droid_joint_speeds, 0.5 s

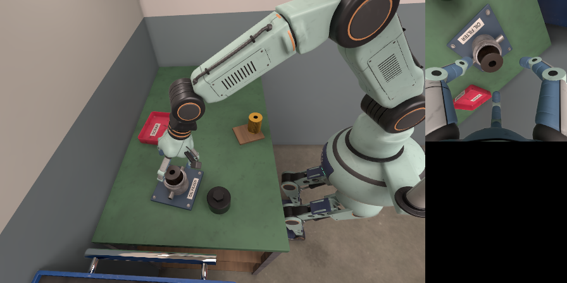R joints -21 29 81 -5 41 4, 591 233 152, 32 13 -94, 88 32 35, 92, tips 0 -54 146, 47 27 146, -46 27 146. Torso joints 227. Base. Camera 371 524 671, 17 -60 -78, -98 -19 -6

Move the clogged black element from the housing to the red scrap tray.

[0.01, 0.07, -0.01, 0.00, -0.07, 0.00, 0.43, 0.000, 0.012, 0.000, -0.009, -0.007, 0.000, 0.010, -0.006, 0.000, 0.000, 0.000, 0.000, 0.000]
